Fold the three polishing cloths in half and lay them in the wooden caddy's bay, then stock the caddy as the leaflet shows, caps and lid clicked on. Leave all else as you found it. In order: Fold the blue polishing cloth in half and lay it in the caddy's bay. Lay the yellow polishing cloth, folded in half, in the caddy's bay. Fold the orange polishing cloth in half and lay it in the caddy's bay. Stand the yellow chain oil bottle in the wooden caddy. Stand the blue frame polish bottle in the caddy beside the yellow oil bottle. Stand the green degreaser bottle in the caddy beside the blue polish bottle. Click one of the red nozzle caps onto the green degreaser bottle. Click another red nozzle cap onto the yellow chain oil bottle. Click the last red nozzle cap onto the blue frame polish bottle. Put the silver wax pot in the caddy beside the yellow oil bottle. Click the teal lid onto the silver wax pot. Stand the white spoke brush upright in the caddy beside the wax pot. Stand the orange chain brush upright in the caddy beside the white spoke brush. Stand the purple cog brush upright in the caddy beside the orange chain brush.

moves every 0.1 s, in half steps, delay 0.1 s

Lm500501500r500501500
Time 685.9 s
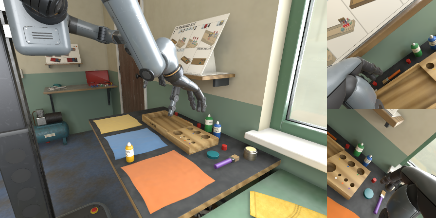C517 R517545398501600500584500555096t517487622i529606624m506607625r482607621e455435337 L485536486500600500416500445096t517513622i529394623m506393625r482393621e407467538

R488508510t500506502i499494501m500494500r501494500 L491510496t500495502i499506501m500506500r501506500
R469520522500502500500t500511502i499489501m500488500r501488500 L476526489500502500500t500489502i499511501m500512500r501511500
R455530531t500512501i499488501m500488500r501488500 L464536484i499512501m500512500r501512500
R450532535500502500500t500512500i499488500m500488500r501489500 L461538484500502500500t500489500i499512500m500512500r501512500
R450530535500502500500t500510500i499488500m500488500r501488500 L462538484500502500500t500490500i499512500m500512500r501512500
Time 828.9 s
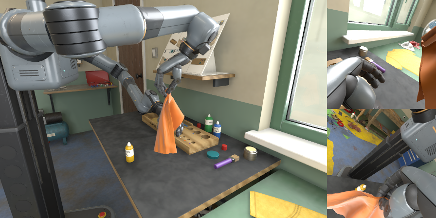C517 R503528396502598518401500511000t515553617i525561624m506565624r486559621e458487337 L503576421493561421400500508057t517490624i527417624m506417625r484416621e428520526

L494502478498502500500
L487506454498506500500
L483508445498506500500
L485506446498506500500
L486506450498506500500
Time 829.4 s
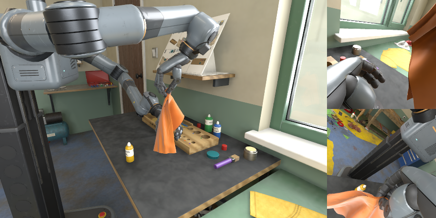C517 R504528396502598518401500511000t515553617i525561624m506565624r486559621e458487337 L501577413491560421401500511057t517490624i527417624m506417625r484416621e429523522

L487506452498506500500
L490504459
L492502461
L495500466
L494500468e509502477
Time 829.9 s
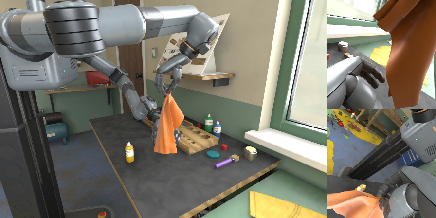C517 R504528396502598518401500511000t515553617i525561624m506565624r486559621e458487337 L497578401488559420401500515057t517490624i527417624m506417625r484416621e431527514

L494498468e508502479
L496500471e506504479
L494500470e507504477
L496500473e504504478
L496500481e503504486
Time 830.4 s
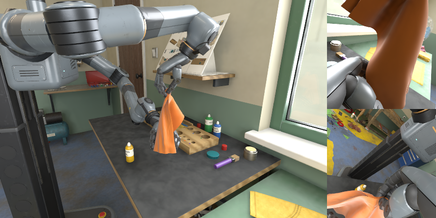C517 R504528396502598518401500511000t515553617i525561624m506565624r486559621e458487337 L496579392488559420401500515057t517490624i527417624m506417625r484416621e433528507

Re500494500 Le501500496
L500498500
hold
hold
hold
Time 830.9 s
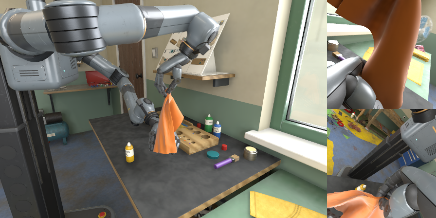C517 R504528396502598518401500511000t515553617i525561624m506565624r486559621e458486337 L496578390488559420401500515057t517490624i527417624m506417625r484416621e434528506

hold
hold
hold
hold
hold
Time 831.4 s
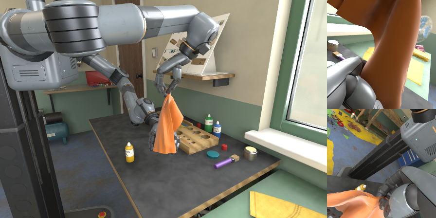C517 R504528396502598518401500511000t515553617i525561624m506565624r486559621e458486337 L496578390488559420401500515057t517490624i527417624m506417625r484416621e434528506

hold
hold
hold
hold
hold
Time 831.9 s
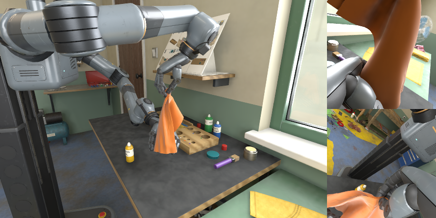C517 R504528396502598518401500511000t515553617i525561624m506565624r486559621e458486337 L496578390488559420401500515057t517490624i527417624m506417625r484416621e434528506

hold
hold
hold
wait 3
Li500502501m500501500r500501500
Lt500496500i499506501m500505500r500505500
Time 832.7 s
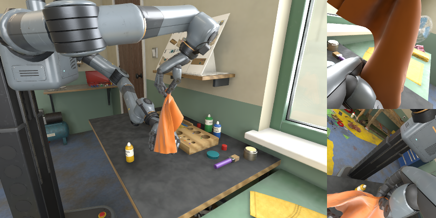C517 R504528396502598518401500511000t515553617i525561624m506565624r486559621e458486337 L496578390488559420401500515057t517490624i527417624m506417625r484416621e434528506

Li500505500m500505500
Li500505500m500505500r500505500
Lt500496500i499506500m500505500r500505500
Lm500505500r500505500
Lt500496500i499506500m500505500r500505500
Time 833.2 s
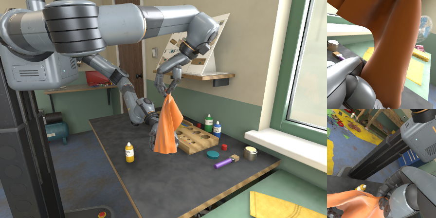C517 R504528396502598518401500511000t515553617i525561624m506565624r486559621e458486337 L496578390488559420401500515044t517485624i526425625m506424625r485423621e434528506

Lt500495500i499507500m500505500r500505500
Li499507500m500505500r500505500
Lt500495500i499507500m500505500r500505500
Lt500494500i499507500m500505500r500505500
Lt500494500i499507500m500505500r500505500
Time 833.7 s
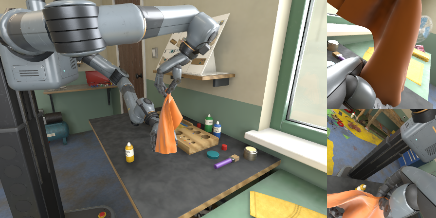C517 R504528396502598518401500511000t515553617i525561624m506565624r486559621e458486337 L496578390488559420401500515029t517479624i525435625m506432625r485431621e434528506

Lt500494500i499507500m500505500r500505500
Lt500494499i499508499m500505499r500505500
Lt500494499i499508499m500506499r500505500
Lt500494500i499507500m500505500r500505500
Li500505499m500504500r500505500
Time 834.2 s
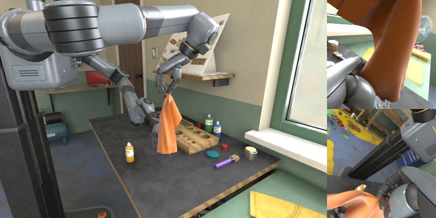C517 R504528396502598518401500511000t515553617i525561624m506565624r486559621e458486337 L496578390488559420401500515009t517470623i524447625m506440624r486439621e434528506

Lt500496500i500505499m500504500r500505500
Lt500494500m500505500r500505500
Lr500505500
Lt500493499m500505500r500505500
Lt500492499m500505500r500505500
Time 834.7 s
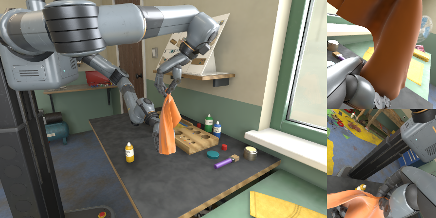C517 R504528396502598518401500511000t515553617i525561624m506565624r486559621e458486337 L496578390488559420401500515001t517465625i524450625m506447625r487446621e434528506

Lt500496499i500502500m500505500r500505500
Lt501486496i499507497m500503498
Lt503471488i499517493m500508495
Lt506457478i498524488m500512493
Lt507455476i498524487m500513493
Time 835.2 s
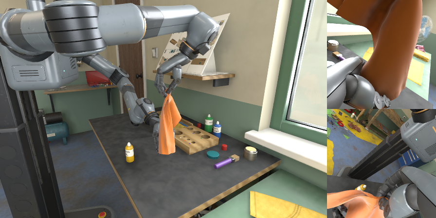C517 R503528396502598518401500511000t515553617i525561624m506565624r486559621e458486337 L496578390488559420401500515000t517465625i524451624m506449624r487452621e434528506

hold
Lt509458476
hold
hold
hold
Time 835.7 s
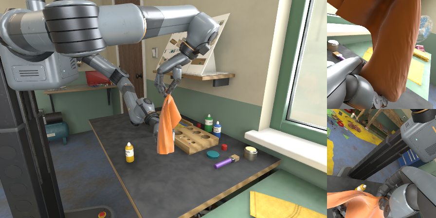C517 R504529396502598518401500511000t515553617i525561624m506565624r486559621e458486337 L496578390488559420401500515000t512462624i523453624m506449625r487452621e434528506

hold
Lt510459477
hold
hold
R498504498498514502500e494488491 L498492512504498499500
R499508494498526502500e489478483 L497482526508494500500
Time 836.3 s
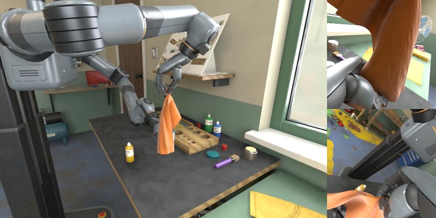C517 R504529396502598518401500511000t515553617i525561624m506565624r486559621e458486336 L496578390488559420401500515000t512461624i523453624m506449625r487452621e434528506

R500508492498530502500e484484478 L495480532512492500500
R500508492498530502500 L496480530513492499500
R500510492498528500500 L496480528513494499500
R502510492498530500500 L496480530512494500500
R502508492500530502500 L496480528512492500500e520448521
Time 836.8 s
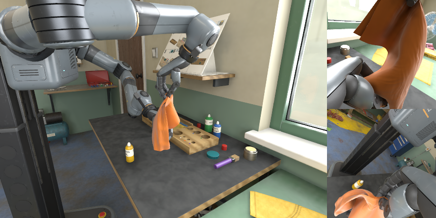C517 R504531394505599514407500537000t515553617i525562624m506565624r486559621e454483332 L495574398494567426400500509000t512461624i523453624m506449625r487452621e438518513

R501510494500530502500 L496480528515492499500e519448516
R503510495498530502500 L497478526515494499500e516452513
R503508495497530504500 L497476524512492500500e512456513
R503510495497530505500 L497474524512492500500e510458510
R505510497495530505500 L495474523512492500500e511456508
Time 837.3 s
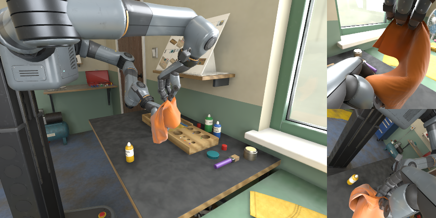C517 R504534392507599510422499563000t515553617i525562624m506565624r486559621e450483327 L494568405499576434400500501000t512461624i523453624m506449625r487452621e442505518

R505510497495530505500 L495474523512490502500
R505510497497530505500 L496474522512490502500
R507510497497530504500 L498474520512492500500
R507510497495530503500 L496474520512492500500
R505510497495530505500 L496472520512490500500
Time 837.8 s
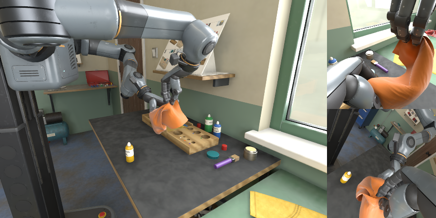C517 R506537391504600504443499582000t515553617i525562624m506565624r486559621e447482325 L493561412504582443400499492000t512461624i523453624m506449625r487452621e444494520

R504510499497530505500 L496472520512490500500
R506510499497530505500 L496474518512492502500e507456495
R506510499496530507500 L496474518512492502500e505460497
R504510499498530508500 L497474516510490502500e505468495
R504510501500530508500e493498492 L497474514510490502500e503472496
